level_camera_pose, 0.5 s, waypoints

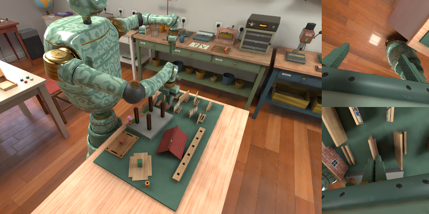R 49 654 832, 0 100 0, 87 0 -49, 3. L 90 517 1268, 0 100 0, -26 0 -97, 110. Base. Camera 710, 0 64 77, 100 -1 0
R512663458500600500587500451003 L522629567500600500474500403110 B500500500

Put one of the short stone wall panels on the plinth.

R511649457500600499585500447000
